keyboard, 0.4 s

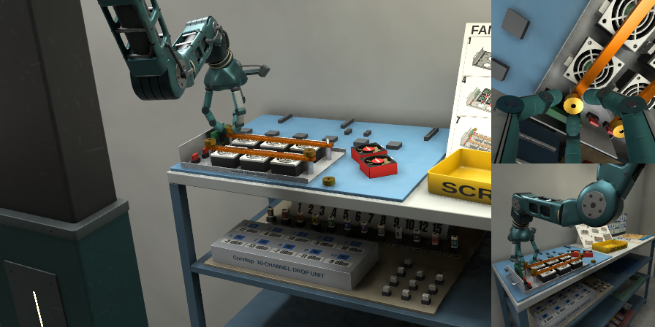R -87 489 1593, 0 100 0, -48 0 -88, 32, tips 0 -25 152, 21 12 152, -21 12 152. Base. Camera 1444, -4 35 94, 99 11 0

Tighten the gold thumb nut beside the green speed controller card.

> a1 f4 e1 x8 thumb 0 4 0 index -3 -2 0 middle 4 -1 0
